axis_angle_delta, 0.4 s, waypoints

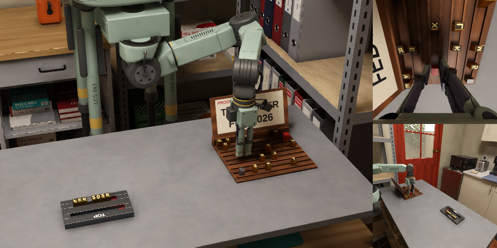R 605 189 38, 0 0 -100, 100 -4 0, 22. Base. Camera 1943 -467 998, -81 29 -51, 34 94 0

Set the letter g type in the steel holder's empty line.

position: -0.1 -0.1 1.8; rotation: -0.01 0.00 -1.00 2.7; gripper: 1.9
